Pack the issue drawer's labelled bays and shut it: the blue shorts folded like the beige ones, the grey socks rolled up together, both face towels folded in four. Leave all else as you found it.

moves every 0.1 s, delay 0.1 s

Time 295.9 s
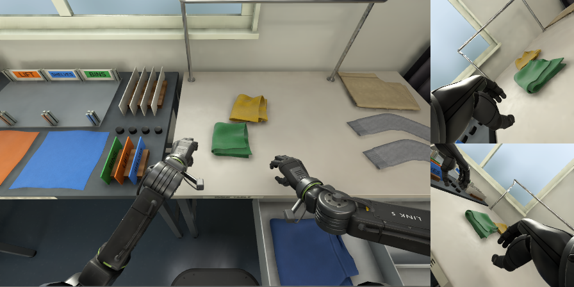C553 R546627321486589543472455585022t513523604i517557605m503558605r490558602l477560592e622572252 L483628339507593537481538409034t513484604i518437606m503437606r490437602l477435592e432621245 E500553

R511495522497504499500i500502500m500501500 L535497531491500502500e512482563
R511495524497505499500 L534498531491500502500e517480558
R511495525496505499500 L533498531491500501500
R511494526496505499500 L533498531491500501500
R512494528496505499500 L532501531490500501500
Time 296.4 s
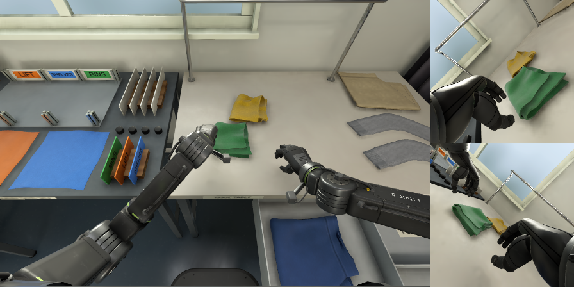C553 R551626330490591539477460589024t513521604i517557605m503558605r490558602l477560592e622571255 L498628352504597524480525405034t513484604i518437606m503437606r490437602l477435592e440615269 E500553

R513494532495506499500 L532506530490500502500
R514494537494506498500 L531514530490500502500e531472536
R514494540494507498500 L529520528491500501500e524469536
R509495530496505499500 L519516520494500501500e515475527
L508509510497500500500
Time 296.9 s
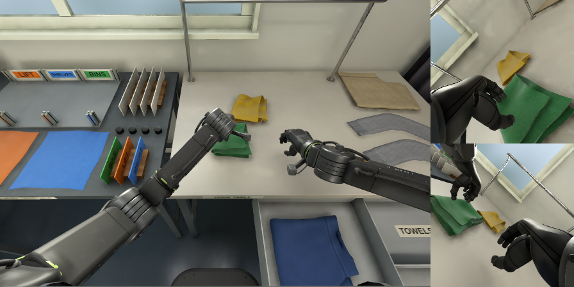C553 R556624344494594532484467593024t513521604i517557605m503558605r490558602l477560592e619570262 L512632364501600510480510403034t513484604i518437606m503437606r490437602l477435592e454605284 E500553

hold
R500498499 L499500499
R500499499
hold
L499504500
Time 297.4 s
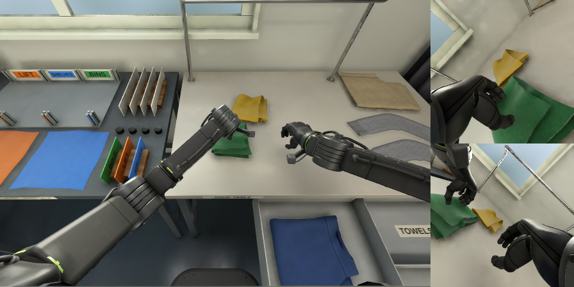C553 R558623348495595531486469594024t513521604i517557605m503558605r490558602l477560592e619570264 L514635367501600507480507402034t513484604i518437606m503437606r490437602l477435592e455602288 E500553

L499510499499500500500e497496505
L499516499498500500500e495493508
L499520499497500500500e495491510
L499517500497500500500e497493508
L499511499e499495505
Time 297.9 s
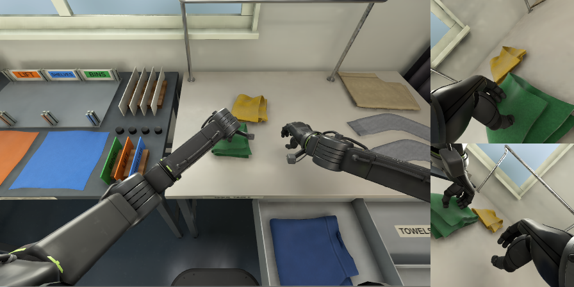C553 R558623348495595531486469594024t513521604i517557605m503558605r490558602l477560592e618570264 L514639367501600505480505402034t513484604i518437606m503437606r490437602l477435592e454600289 E500553

hold
hold
hold
hold
hold
R498499508499500500500 L499500493t500500501
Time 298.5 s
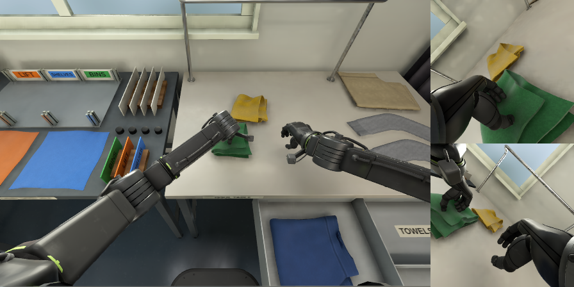C553 R558623348495595531486469594024t513521604i517557605m503558605r490558602l477560592e618570264 L514642367501600503480503402034t513484604i518437606m503437606r490437602l477435592e453599290 E500553

R497499518498500499500 L499501486
R493500529497501499500 L499501477m500501499
R490500536497502499500 L499500471
R486501542496503499500e474507537 L499500463
R482503546496504499500e469506541 L498500458i500500499m501500500
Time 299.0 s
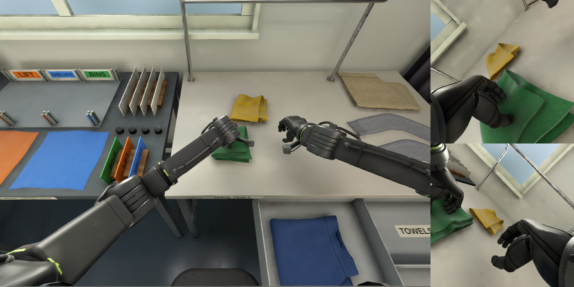C553 R557624356496596528487472595024t513521604i517557605m503558605r490558602l477560592e615572270 L514642361501600504480504402033t513483605i518437606m503438605r490437602l477435592e451602287 E500553

R479504548495505499500e463506543 L499500454
R477505548496506500500e459506542 L498500453t499502500m500500501
R476505545496505500500 L499500454
R476506541497505499500 L498500456t500502499
R476507538497504499500 L501500458500500500500i500500501e502521466
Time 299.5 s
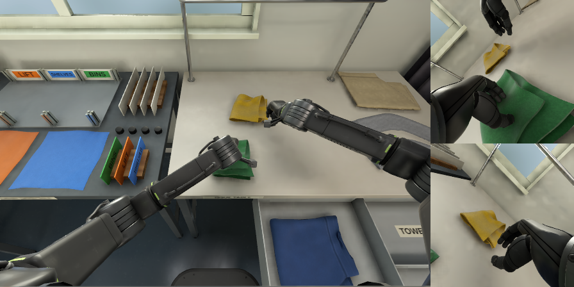C553 R549626376498598521493479598024t513521604i517557605m503558605r490558602l477560592e600574287 L514642343501600504480504402034t512483605i518437605m504437605r490437602l477435592e445610279 E500553

R477508536497503499500 L500500459e521530442
R476509535497503499500 L499500460t500502500e531530431
R476510533498503500500 L497501461e528523433
R474511531498503500500 L496501462501499501500e519515444
R475513528 L497501465e511510455
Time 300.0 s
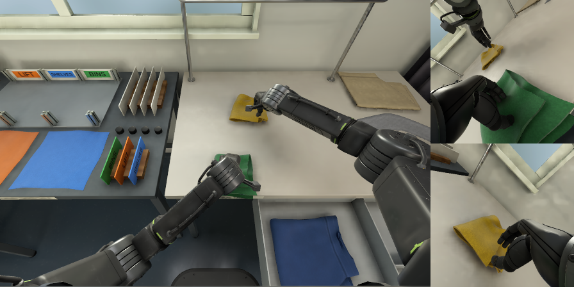C553 R540630392499599516497484599024t513521604i517557605m503558605r490558602l477560592e581575299 L514642327502600504479504402034t512484604i518437606m503437606r490437602l477435592e450620258 E500553

R481509519 L498500475e506506470
L499500486t501502501m500500499
hold
hold
R499500499500500500500
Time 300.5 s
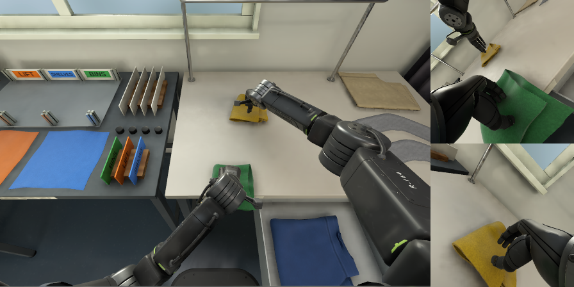C553 R534634399500599514499486599024t513521604i517557605m503558605r490558602l477560592e567575304 L514642318501600505480505402035t513485605i518437606m503438605r490437602l477435592e454622246 E500553

Lt501500500
R499499499 Lt500499500i500500499
hold
Lm500500501
hold
hold
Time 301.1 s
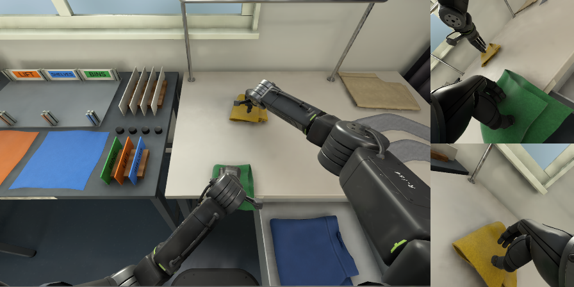C553 R533634399500599514499486599024t513521604i517557605m503558605r490558602l477560592e566575304 L514642317501600505480505402035t513485605i518437605m503438605r490437602l477435592e454622246 E500553

L500501499t500499500i500500501
hold
hold
L500500499
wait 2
R500504499499500500500
R500510499498500500500 Lt501499499m500499499
R500514499497500500500 Li500501499
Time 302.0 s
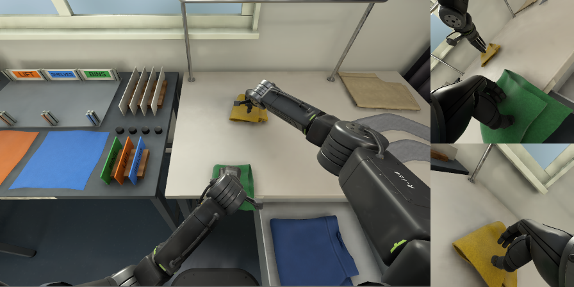C553 R533635400500599513499487599024t513521604i517557605m503558605r490558602l477560592e566575304 L514642317501600505480505402034t512484605i518437606m503438605r490437602l477435592e454622246 E500553

R500516499497500500500
R499516499497500499500 Lt500499500
R500515499 Lr500502500l500502500
R499510499 Lt500495500i500502500r500505500l500505500
R499505498499500500500 Lt501490499i500504500m500502500
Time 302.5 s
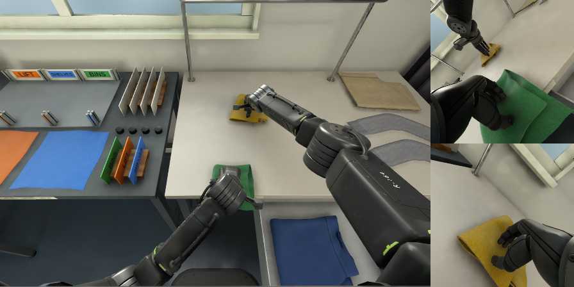C553 R533642400500600509499491600024t513521604i517557605m503558605r490558602l477560592e559577305 L514642317501600505480505402034t513484604i518438605m503437604r490438602l477436592e454622245 E500553

R500501498t500503500i500499500r500496500l500496500 Lt501489498i500505499
Rt500507499i500497500m500498500r500495500l500495500 Lt500493499i500504500m500502500r500502500l500502500
Rt501510498i500495499 Lt500498500m500502500r500503500l500503500
Rt501507498m500497499r500497500l500497500 Lt500501501
Rt500502500m500498500r500497500l500497500 Lt500502501i500501500r500502500l500502500
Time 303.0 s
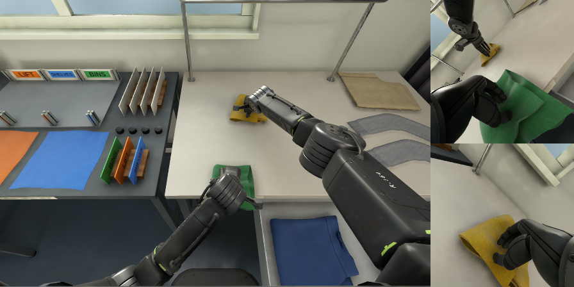C553 R533642400500600509499491600015t513527603i517554605m503556605r490553602l477555592e557577305 L514642317501600505480505402023t513476603i518442605m503439604r490444602l476442592e454622245 E500553

Rt500499501i500500501 Lr500502500l500502500
Rt500497501
Rr500498500l500499500 Lt500501500m500501501
Rm500499500r500498500l500498500 Lt500502500
Lr500501500
Rt499499501 L499496498502500500500t500503501i500498501m500499500r500498501l500498501
R501500497 L499490496504500499500t499512502i500489502m500490501r499488502l500490501e501501494
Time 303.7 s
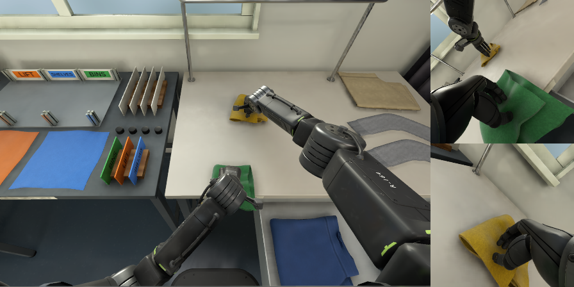C553 R533642400500600509499491600016t513526604i517553605m503555605r490550602l477551592e557577305 L514642317501600505480505402025t513478604i518442605m503440605r490446602l476444592e454622245 E500553

R502501494 L499485494505500499500t499521501i500480501m500482500r500478501l498479499e501501490
R505501490m500499500r500499500l500499500 L500484491507500498500t500521499i500480499m500481499r500476499l499480498
R509500482500499500500r500498500 L500485489508500498500l501487497
R515500473500497500500m500498500 L500487486510500498500l502493497
R520500463499496500500 L499489484511499498500m500498500
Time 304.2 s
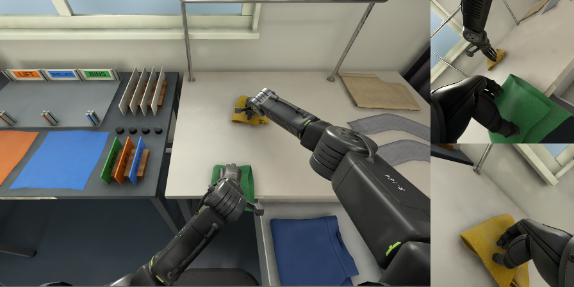C553 R535643396500600509498491600016t513525604i517553605m503555605r490549602l477550592e563578304 L514637315503599514480514403069t513501604i518419605m503419605r490419602l476421590e453623241 E500553

R525500455499494500500i500499500e564502476 L499490482512499498500t500501500r500499500
R528500450499494500500t500501500e563499473 L499492481512499498500
R528500448498494500500l500499500 L498495480512499498500
R527500449498494501500r500499500 L499497480512499498500
R525500451498495501500 L498500480512499498500
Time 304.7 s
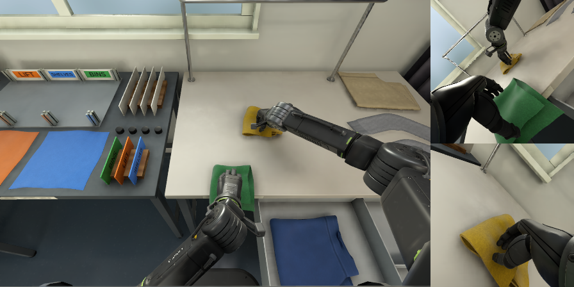C553 R545643378500600508491492599015t513526605i517552605m503554605r490548602l477549592e588579294 L513633308505595530482531406072t513503604i518418605m503418605r490418602l477419589e448623233 E500553

R524500452498495500500m500498500 L498502480513499497500
R524500452498495500500 L498504478513500497500
R524500452498495500500 L499505477514500497500
R523500451498496500500i500499500r500499500 L499506478514500498500
R522500451498496500500 L499507479513499498500
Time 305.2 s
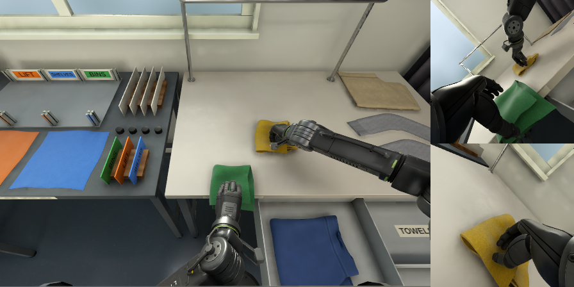C553 R556643359499600507484493598014t513526605i517552605m503553606r490548602l477549592e606577280 L513634300509588548485548414072t513503604i518418605m503418605r490418602l477419589e441622224 E500553

R520500451l500499500 L499507481513499498500
R519501452499497500500t500501500e526484467 L499508483512499498500
R517500452r500499500 L499508486511499498500
R516500453 L499510487509499498500
R514500452499499500500 L499511489509499498500
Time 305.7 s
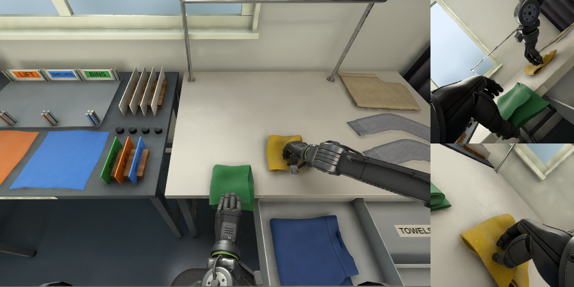C553 R564642339499600506480494598014t513526605i517552605m503553606r490547603l477548592e617572266 L513637294510578562488563423072t513503604i518418605m503418605r490418602l477419589e436621217 E500553

R513501453i500499500 L500512490508499499500
R512501453499499500500 L499513491508499499500
R511501453 L499514492507499499500
R510500452499499500500t499502500m500498500r500499499 L499515494507498499500
R507500460 L500513495505499499500
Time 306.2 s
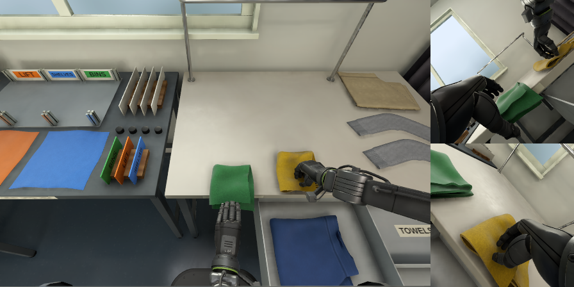C553 R569643320499600506479494598014t513526605i517552606m503553606r490547603l477548592e624565253 L513642291510570571490572431072t513503604i518418605m503418605r490418602l477419589e435620217 E500553

R504500475i500499500l500499500 L500508497503499499500
R501501488i500498499m500498499r500498500
Rt500502499l500499500 L499501500
Ri500498500m500498499
hold
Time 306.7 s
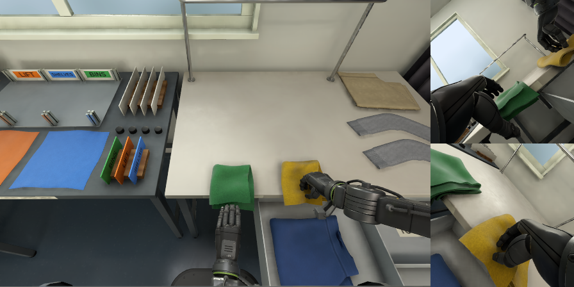C553 R571643312499600505479495598012t513526605i517550605m503552605r490545602l477547592e626561247 L513645290510567574491574433072t513503604i518418605m503418605r490418602l477419589e435621218 E500553

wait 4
L499499499
hold
hold
hold
R499496499501500500500t499499501i500503501m500501501r499503501l499503501 L499503503503502500500t500505500i500496500m500495500r500495500l500495498
R499492498502500501500t499486502i501516502m500515502r499514503l498513502 L498507505506504499500t500506499i500494499m500494500r500494500l500494497
